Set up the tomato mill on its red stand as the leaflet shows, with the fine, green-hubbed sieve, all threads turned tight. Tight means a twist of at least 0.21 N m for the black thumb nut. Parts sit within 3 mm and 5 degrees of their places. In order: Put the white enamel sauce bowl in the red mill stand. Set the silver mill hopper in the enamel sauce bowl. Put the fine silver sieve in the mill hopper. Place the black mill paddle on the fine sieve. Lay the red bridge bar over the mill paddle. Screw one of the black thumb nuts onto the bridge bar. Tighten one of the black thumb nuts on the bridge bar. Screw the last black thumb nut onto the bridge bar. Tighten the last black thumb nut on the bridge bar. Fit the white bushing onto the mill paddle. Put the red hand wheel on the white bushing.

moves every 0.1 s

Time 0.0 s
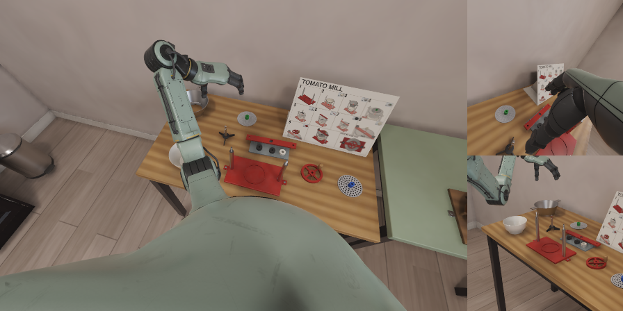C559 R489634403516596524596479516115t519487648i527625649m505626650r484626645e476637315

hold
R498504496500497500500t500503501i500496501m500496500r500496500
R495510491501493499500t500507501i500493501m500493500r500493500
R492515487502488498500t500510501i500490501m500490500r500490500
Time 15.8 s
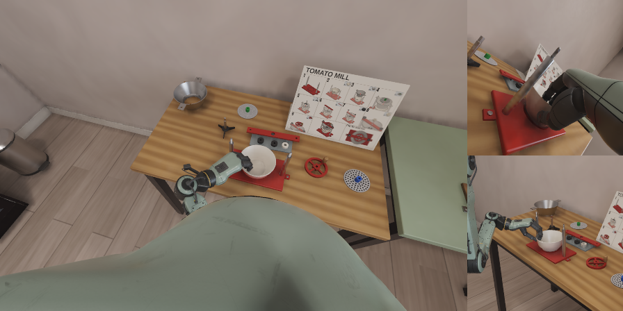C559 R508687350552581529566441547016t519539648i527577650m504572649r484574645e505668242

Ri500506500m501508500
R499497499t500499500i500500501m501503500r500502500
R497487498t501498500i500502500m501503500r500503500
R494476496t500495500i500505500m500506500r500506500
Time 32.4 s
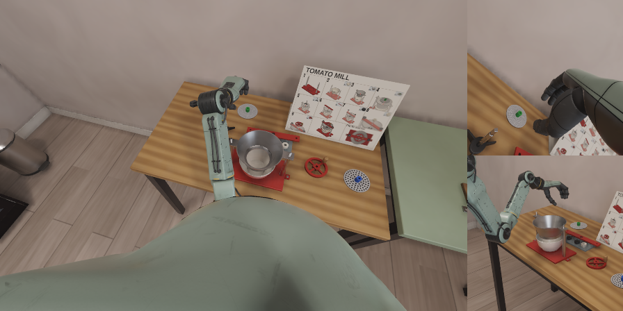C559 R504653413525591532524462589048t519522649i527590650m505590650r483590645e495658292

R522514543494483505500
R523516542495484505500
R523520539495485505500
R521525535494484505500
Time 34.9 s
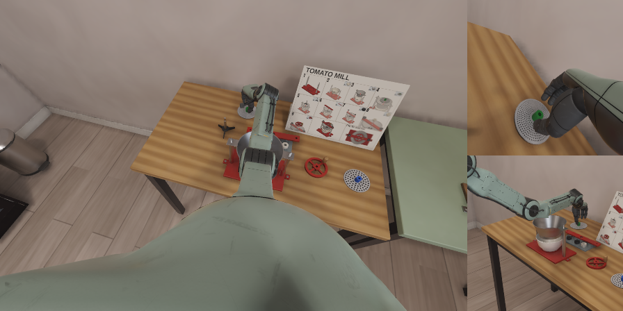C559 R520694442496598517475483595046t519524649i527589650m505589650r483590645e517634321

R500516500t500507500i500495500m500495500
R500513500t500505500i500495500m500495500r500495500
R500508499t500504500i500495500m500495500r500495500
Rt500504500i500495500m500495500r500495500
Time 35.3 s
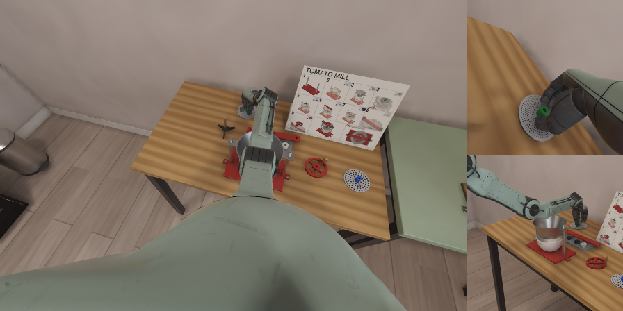C559 R520698442496598517475483595032t520531649i527582650m505582650r483583645e517633322

R500502500t500504500i500495500m500495500r500495500
Rt500504500i500495500m500495500r500495500
Rt500505500i500495500m500495500r500495500
Ri500495500m500495500r500495500
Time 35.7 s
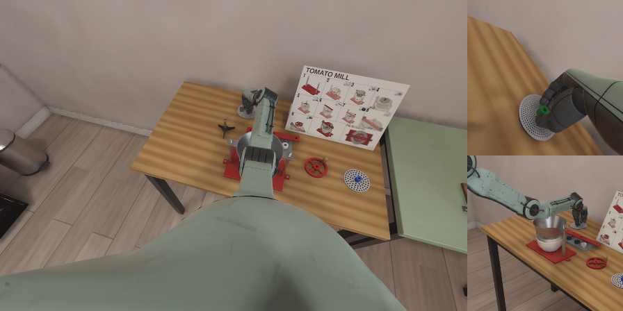C559 R520698442496598517475483595021t520536649i527576650m505576650r483577645e517633322

Rt500505500i500495500m500495500r500495500
Rt500505500i500494500m500495500r500495500
Rt500502500i500494500m500495500r500495500
Ri500499499m500499499r500495500
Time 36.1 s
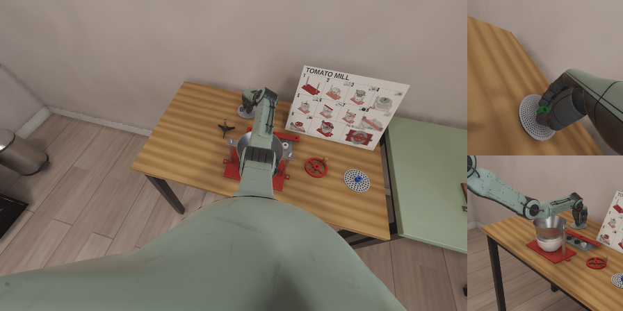C559 R520698442496598517475483595014t520538649i528571651m505572651r483571645e517633322

Rt500506498i500498499m500499499r500495500
R500500500t501511497i499496498m500498499
R500493500t501512497i499494498m500497499
R500484500
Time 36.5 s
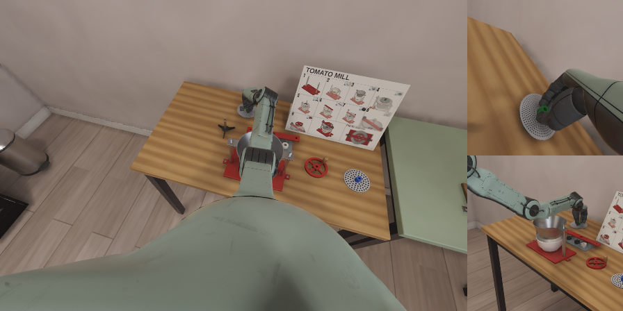C559 R520696442496598517475483595012t520540649i527572650m505572650r483567645e517634321

R500475500i500493498m501495498r500499500
R500470500499499500500
R500466500
R500466500499500500500
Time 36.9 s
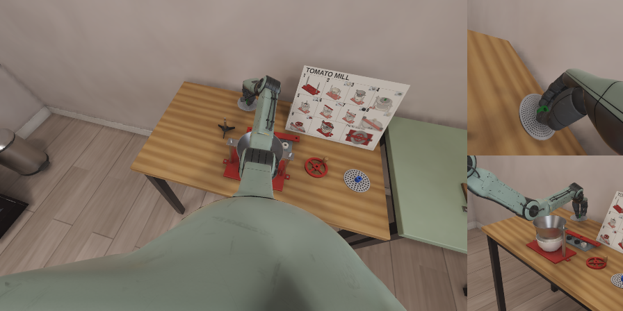C559 R520682442496599516475483595012t520540649i527571650m505572650r483566645e517634321

R500474500
R500481501
R500490500
hold
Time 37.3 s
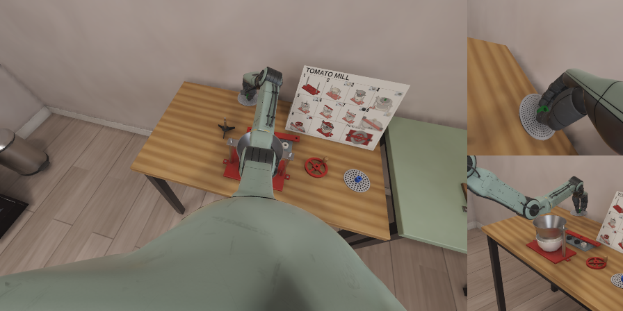C559 R520676442496599516475484595012t520540649i527571650m505572650r483566645e517633322

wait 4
R500499500
hold
hold
R500499500
hold
hold
R500498500
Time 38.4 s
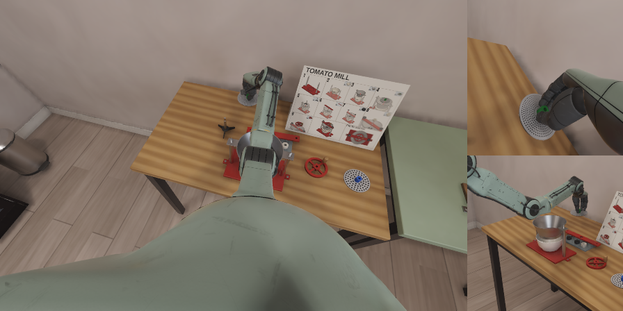C559 R520675442496599516475484595012t520540649i527571650m505572650r483566645e517633322

R500493500e500493501
R500486500e500486501
R500480500e500481501
R500476499e500479501
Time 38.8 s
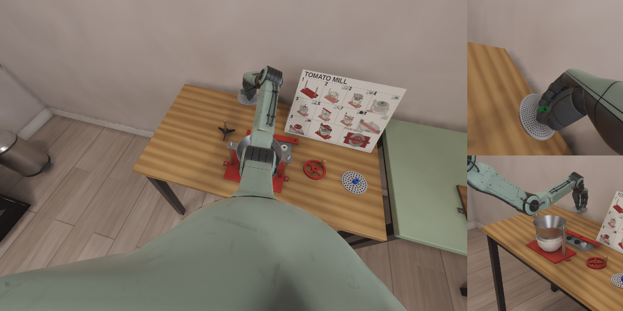C559 R520675442496599516475484595012t520540649i527571650m505572650r483566645e517634322

R500473500e500478501
R500477500e500479501
R500480500e500480500
R500481499e500480500
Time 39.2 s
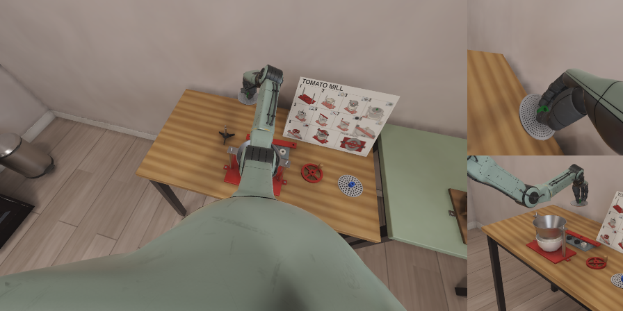C559 R520674442496599516475484595012t520540649i527571650m505572650r483566645e518634322

R500480499e500479500
R500479500e500478501
R500478500e500478501
R500478500e500479501
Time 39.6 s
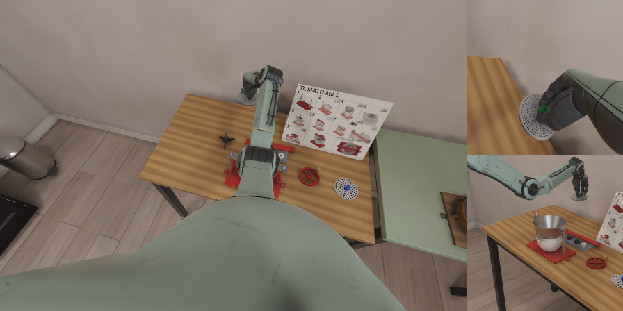C559 R520674442496599516475484595012t520540649i527571650m505572650r483566645e518634322

R500479500e500479500
R500480500e500479500
R500483500e500480500
R500489499e500485500
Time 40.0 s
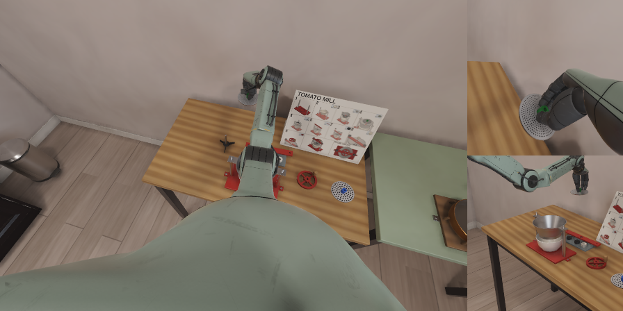C559 R520675442496599516475484595012t520540649i527571650m505572650r483566645e518634322

hold
R500500500
hold
hold
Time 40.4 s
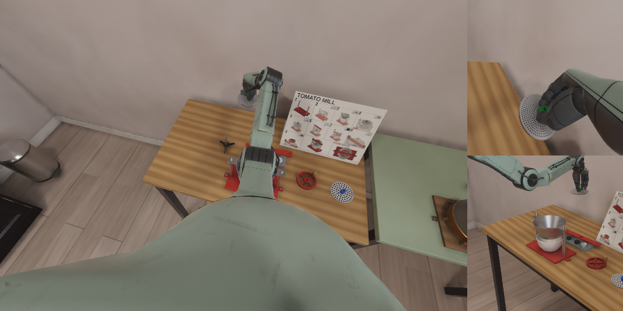C559 R520676442496599516475484595012t520540649i527571650m505572650r483566645e517633322

hold
R501499486501500500500
R502500472503500499500
R502502464505500499500
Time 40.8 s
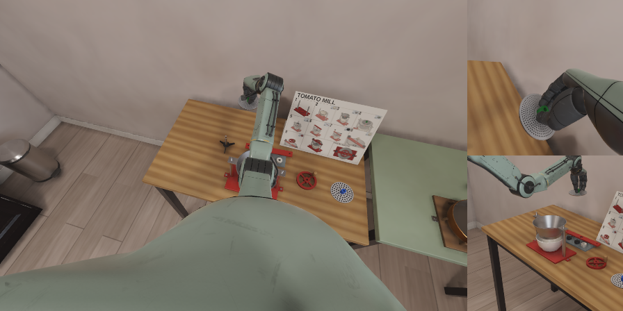C559 R520676434497598519475481595012t520540649i527571650m505572650r483566645e517640315

R502501461506500500500
R503503458507500500500
R503504455508501499500
R503504452509501498500
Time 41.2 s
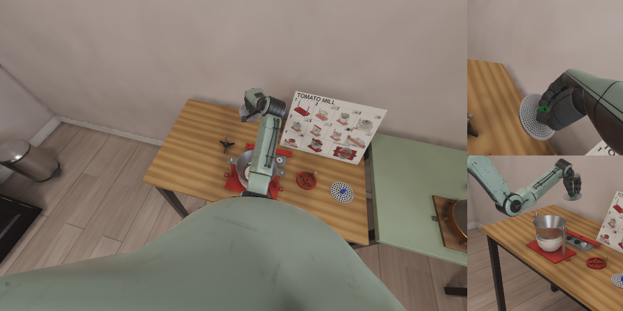C559 R521677416498595531475469592012t520540649i527571650m505572650r483566645e514655295

R503503449508500498500
R503503447507500499500
R504503447505500499500
R504504448503500499500
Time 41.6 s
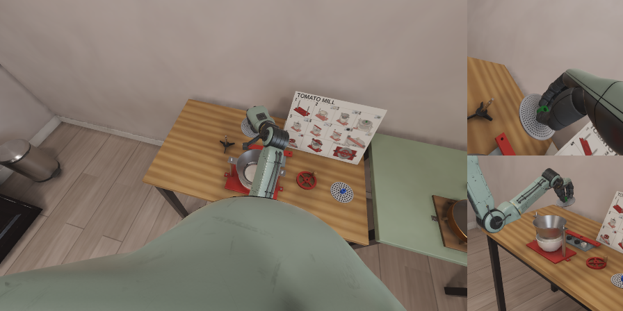C559 R522677394501591541475460588012t520540649i527571650m505572650r483566645e510665271

R503505449500500500500
R504507450496501500500
R504510451491501500500
R503513452487500501500
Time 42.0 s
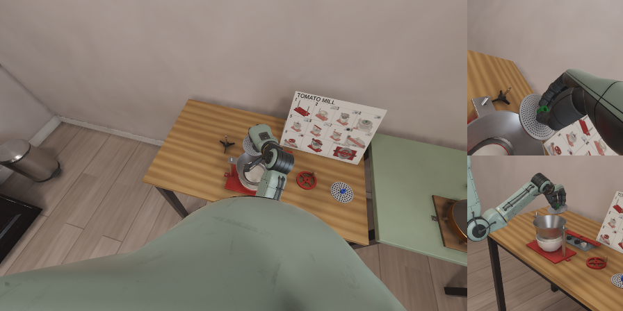C559 R524681371501594534476467591012t520540649i527571650m505572650r483566645e505668253

R504519456486500502500
R504525461486501502500
R502532470488500501500
R502535481491500501500
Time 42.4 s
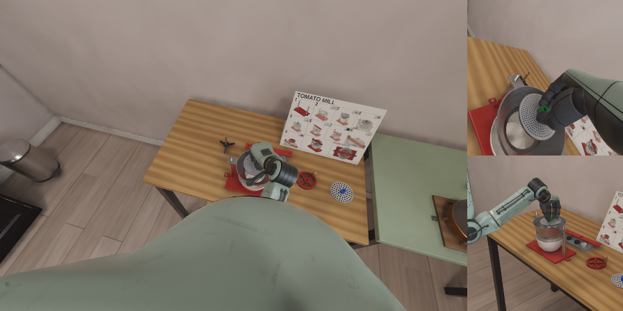C559 R524693355498599517477483596012t520540649i527571650m505572650r483566645e501669245

R501531490
R501521497
R500511499
hold
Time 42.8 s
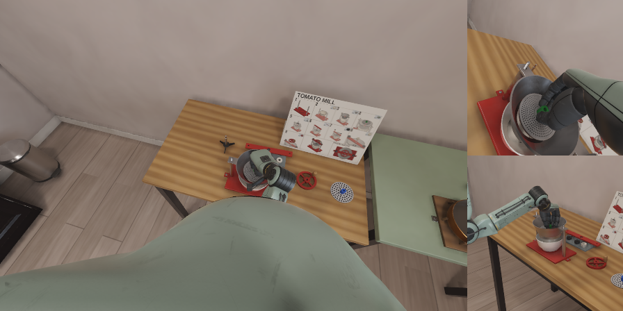C559 R525701354498599515477485596012t520540649i527571650m505572650r483566645e500668242

hold
R500500500
R500504501
R500507501
R500509500
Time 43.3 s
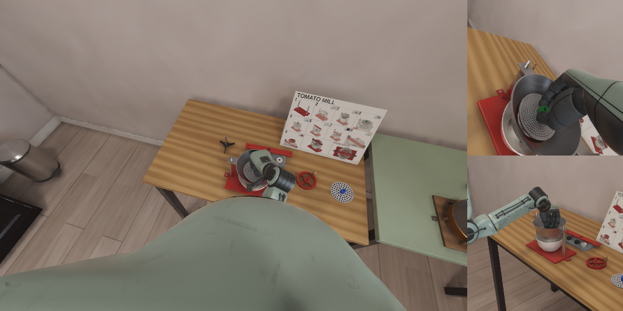C559 R525703354498599515477485596012t520540649i527571650m505572650r483566645e500668242

R500510500
R500509500
R500508500
R500505500
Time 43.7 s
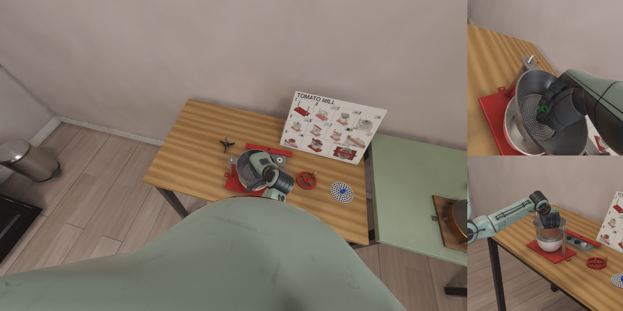C559 R525707354498599514477486596012t520540649i527571650m505572650r483566645e500668242

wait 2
Rt501508498i500496499m500497499
R500499500t500503499i500499499m500499499
Rt500499500i500501500m500501500
R500498500r500501500
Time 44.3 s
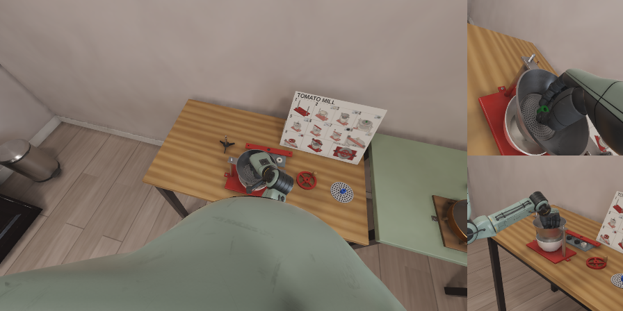C559 R525708354498599515477485596014t520539649i528572650m505573650r483566645e500668242

Rt500499500i500501500m500501500r500502500
R500498500t500499500i500501500m500501500
Rt500497500i500503500m500503500r500504500
R500497500t500494500i500506500m500506500r500509500
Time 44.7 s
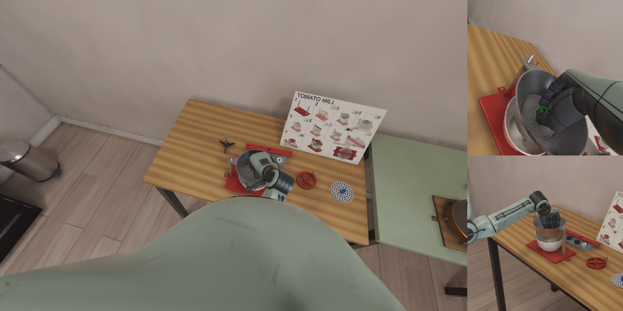C559 R525707354498599515477485596018t520537649i528574650m505574650r483568645e500668242

R500489500t500492500i500509500m500509500r500513500
R500480500r500513500
R500472500
R500469500499500500500
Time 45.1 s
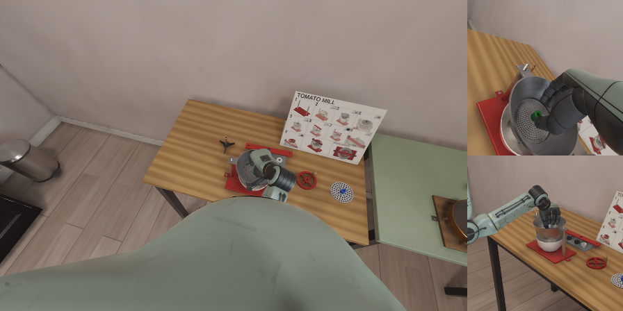C559 R525699354498599515477485596034t519530649i528582650m505583650r483583645e500668243

R500473500
R500480500
R500489501
hold
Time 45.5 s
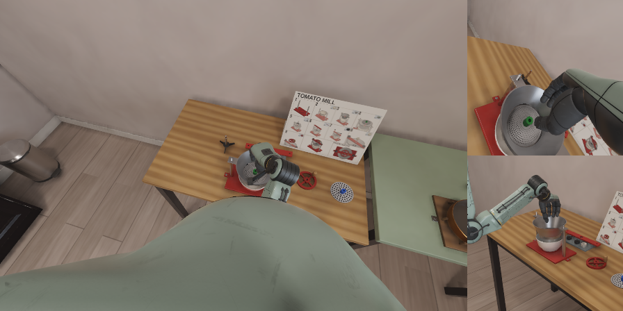C559 R525690354498599514477486596034t519529649i528583650m505583650r483584645e502669246

hold
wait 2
Rt500495501i499507502m500495497r500499500
Rt500483502i497520503m501480483r501487494
Rt500472501i494533500m502471463r502469472
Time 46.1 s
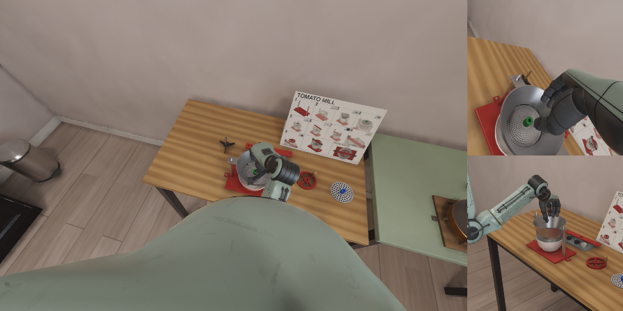C559 R525690354498599514477486596040t519524650i527591652m505576645r484580644e502669246

Rt500464498i493532497m502475453r503466447
Ri495522496m502491463r502479449
Rt500485497m501499477r501495468
Rm500500490r500502486
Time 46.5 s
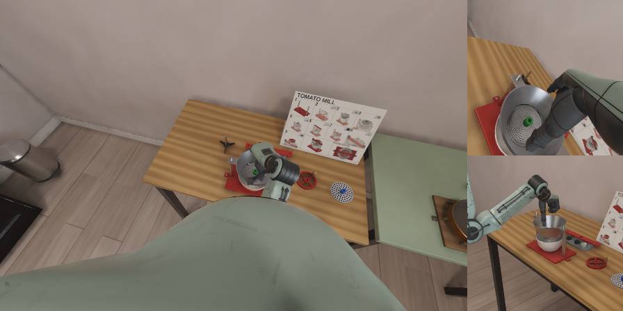C559 R525690354498599514477486596080t519489648i520624649m508553595r486547587e502669246

Rm500499495r500501493
Rt500499500r500501496
hold
hold
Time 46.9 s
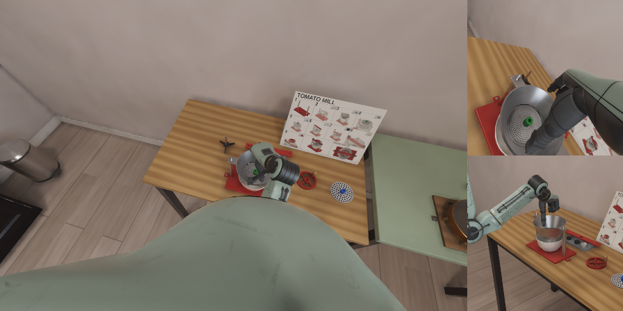C559 R525690354498599514477486596082t519487647i520625649m508552590r486548580e502669246

R493498511501502500500t500502501i499494502
R485496524502504500500t500505501i499490501
R478495535502507500500t500508501i500488501
R474493542503509500500t500509501i500489500
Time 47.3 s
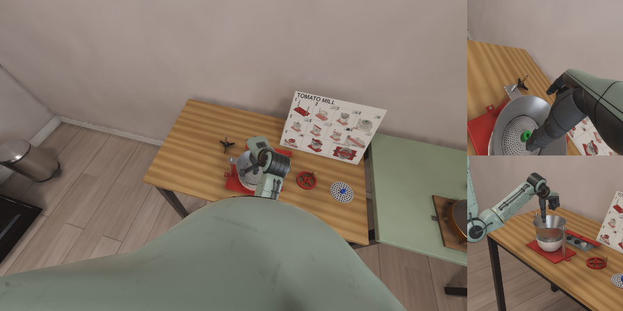C559 R519688364499599516483484597072t519492649i519614650m508552590r486549580e503668251

R472493544504511500500t500510500i500490500
R472493544504512500500t500511500i500490500
R472495544505514500500t500510500i500489500
R472499544506515500500t500510500i500489500
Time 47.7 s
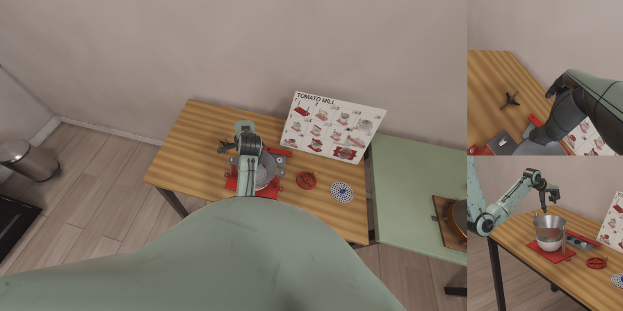C559 R507686384503598520501480598052t519505649i519601650m508552590r486549580e503667263

R473504541506516500500t500511500i500489500
R475509538507517500500t500510500i500494500
R477518536507517499500t500510500i500495500
R479527532506516499500t500510500i500496500
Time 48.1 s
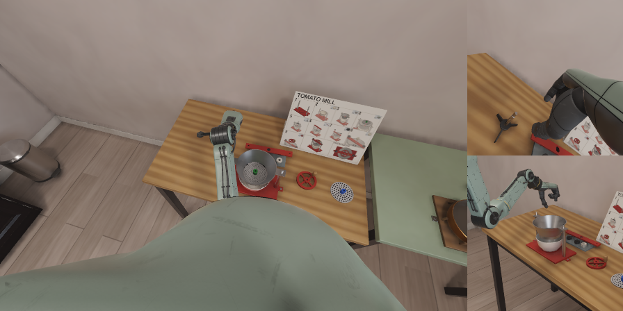C559 R497690401509596527526472592035t519517649i519591650m508552590r486549580e498665274

R483536525505513500500t500501500i500494500m500500499r500500499
R489541517504511500500t500499500i500499500m500501500
R495536508503507500500t500501500i500499500
R498526502502504500500t500502500i500499500
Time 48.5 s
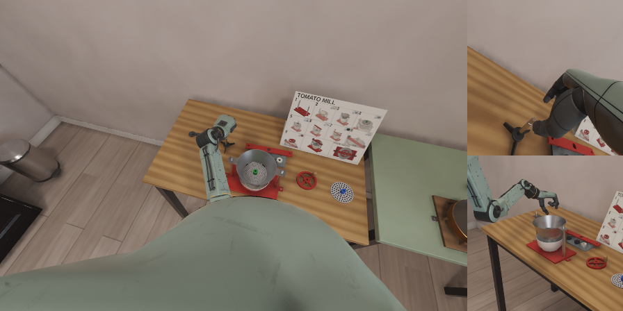C559 R491706409514594530540467585031t519520649i520588650m508553589r486549579e494662281

R501514499t500506499i500494499m500500499r500500499
R501504499501500500500t500503500i500499500m500499500r500500501
Ri500501500m500500501r500500501
Rm500500501
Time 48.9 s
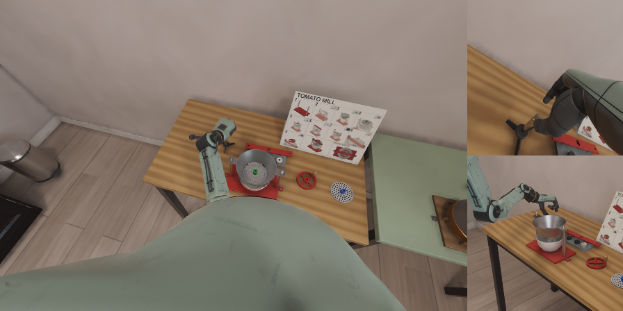C559 R491710410515594531541466584025t520525649i520586650m508552589r486549580e494662281

R500501500t500501500i500498500
R500507500t500505500i500495500
R500514500t500506500
R501518500i500495500
